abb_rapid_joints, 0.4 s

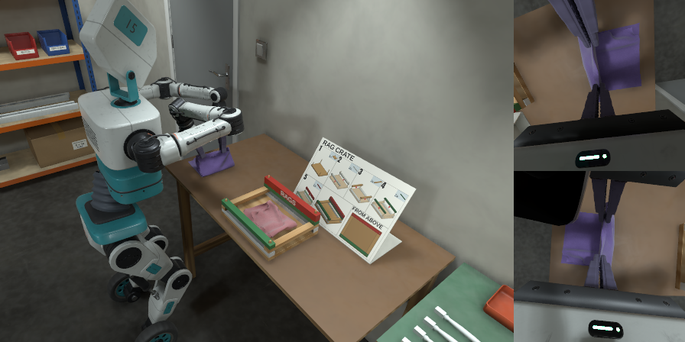R joints 97 3 -96 111 -102 93 -69, 375 33 92, 33 -8 -94, -6 -100 7, 4. L joints 84 20 -81 87 88 -90 -117, 481 27 88, -1 -14 -99, 6 99 -14, 5. Torso joints 307. Base. Camera -269 -1211 941, 51 66 -56, 81 -59 4
T_ROB_R: MoveAbsJ [97.2,2.7,-95.9,110.7,-102.4,92.9,-69.2], vmax, fine, tool0;
T_ROB_R: g_MoveTo 4.1;
T_ROB_L: MoveAbsJ [84.3,19.8,-80.8,87.2,88.0,-89.9,-116.8], vmax, fine, tool0;
T_ROB_L: g_MoveTo 4.9;
Set_torso [307.2];
Set_base [0.0,0.0,0.0];

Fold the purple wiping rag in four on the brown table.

T_ROB_R: MoveAbsJ [94.3,-11.1,-99.9,94.8,-103.6,91.1,-71.4], vmax, fine, tool0;
T_ROB_R: g_MoveTo 0.0;
T_ROB_L: MoveAbsJ [79.8,32.6,-81.1,92.6,88.5,-83.7,-124.6], vmax, fine, tool0;
T_ROB_L: g_MoveTo 0.0;
Set_torso [305.0];
Set_base [0.1,-0.1,0.0];
